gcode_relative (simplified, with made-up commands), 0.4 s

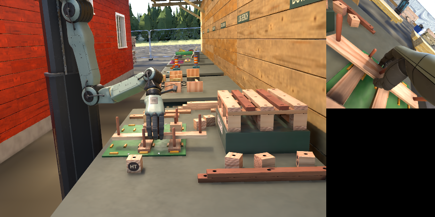R 518 134 70, 0 0 -100, 80 -59 1, 44, tips 20 24 148, 27 88 150, 5 86 150, -17 85 145. Base. Camera 1533 -559 459, -80 56 -22, 59 81 -5

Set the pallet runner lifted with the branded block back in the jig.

G91 G1 X-6.9 Y-19.6 Z73.3 A0.1 B0.2 C3.4 S29.2
